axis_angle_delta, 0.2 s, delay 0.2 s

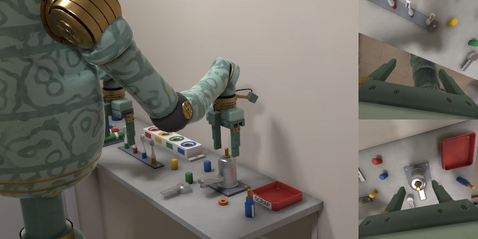R 498 -132 118, -1 0 -100, -17 -99 0, 68. L 358 171 128, 0 0 -100, 0 -100 0, 110. Base. Camera -538 -1107 669, 63 71 -31, 73 -68 -7

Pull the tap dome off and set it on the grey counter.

right position: 0.1 0.1 -3.7; rotation: 0.60 -0.79 0.10 0.5
left position: 0.0 0.0 0.0
base: 0.0 0.0 0.0
